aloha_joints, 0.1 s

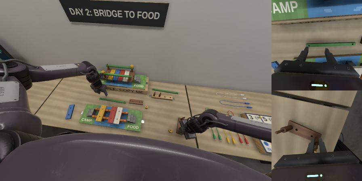R joints 71 71 -121 117 -47 -26 23, 284 -298 41, 0 0 -100, -97 -25 0, 15. L joints 86 52 -118 83 -58 1 -68, 491 343 91, 1 0 -100, -16 -99 0, 58. Torso joints 849. Base. Head 8 56. Camera 126 10 747, 55 7 -83, 13 -99 0
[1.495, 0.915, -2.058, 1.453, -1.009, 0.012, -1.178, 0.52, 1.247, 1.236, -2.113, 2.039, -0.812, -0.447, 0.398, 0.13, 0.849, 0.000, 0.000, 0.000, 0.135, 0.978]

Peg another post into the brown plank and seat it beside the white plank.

[1.494, 0.915, -2.059, 1.453, -1.009, 0.012, -1.179, 0.52, 1.260, 1.247, -2.106, 2.062, -0.836, -0.449, 0.412, 0.00, 0.849, 0.000, 0.000, -0.001, 0.134, 0.978]
